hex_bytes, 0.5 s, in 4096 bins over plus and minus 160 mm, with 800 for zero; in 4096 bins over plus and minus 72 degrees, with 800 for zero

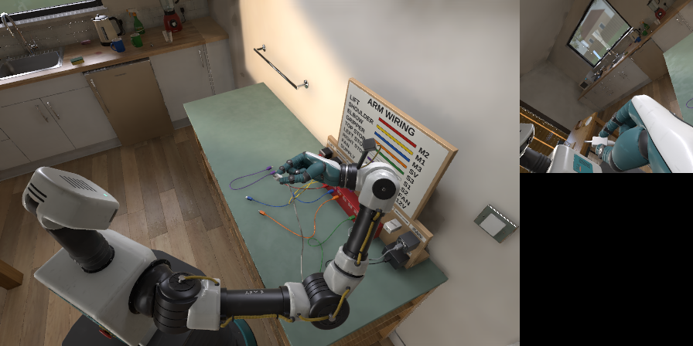R 24 491 458, -93 7 -37, -37 4 93, 1, tips 13 35 124, 17 57 126, 7 45 63, -10 43 56, -22 42 51. Base. Camera 1039, -5 72 69, 100 6 0

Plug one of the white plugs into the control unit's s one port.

8717F97F7800800800FF77F87A18377F685D8378018007F48027FE7F4800800800800800800
